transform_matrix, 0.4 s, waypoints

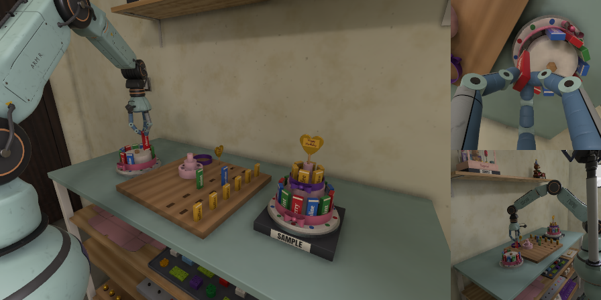R 508 242 1033, 0 -3 -100, 0 100 -3, 6, tips 0 -17 146, 6 6 143, -6 5 144. Base. Camera -73 -555 1286, 79 51 -34, 55 -84 0
matrix: -1.000 0.001 -0.003 0.508 0.001 1.000 -0.029 0.242 0.003 -0.029 -1.000 1.033; gripper: 0.006; thumb: 0.000 -0.017 0.146; index: 0.006 0.006 0.143; middle: -0.006 0.005 0.144
base: 0.000 0.000 0.000

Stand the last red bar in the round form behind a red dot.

matrix: -1.000 -0.008 -0.003 0.508 -0.008 1.000 -0.028 0.243 0.003 -0.028 -1.000 1.025; gripper: 0.005; thumb: 0.000 0.008 0.131; index: 0.001 -0.012 0.135; middle: 0.000 -0.012 0.136
